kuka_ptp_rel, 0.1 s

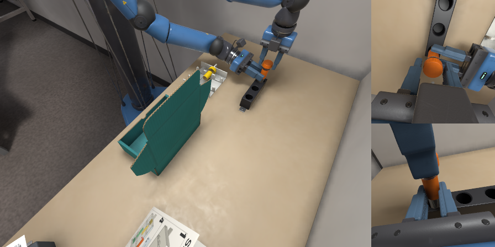R joints -41 21 47 -96 -41 -71, 636 74 77, 98 -2 -21, -2 -100 1, 24. L joints -14 39 61 0 -100 -74, 641 75 139, 0 0 -100, -100 -3 0, 42. Torso joints 735. Base. Camera 731 -566 617, -33 43 -84, 82 58 -3

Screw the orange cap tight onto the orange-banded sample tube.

R: GRIP(10.3)
L: PTP_REL {A1 0.01, A2 0.21, A3 -0.44, A4 -0.07, A5 0.01, A6 12.71}
